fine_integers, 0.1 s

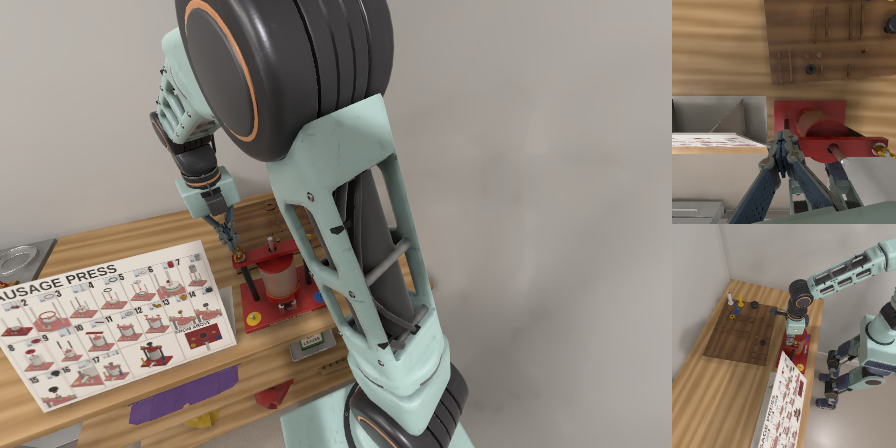R 464 197 250, 1 0 -100, 26 -97 0, 0. Base. Camera -4 106 709, 67 -25 -70, -36 -93 0
46440,19683,25047,-31137,-4044,-144,0,0,0,0

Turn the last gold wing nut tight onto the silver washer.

46439,19518,25075,-31142,-4050,-179,0,-1,10,0
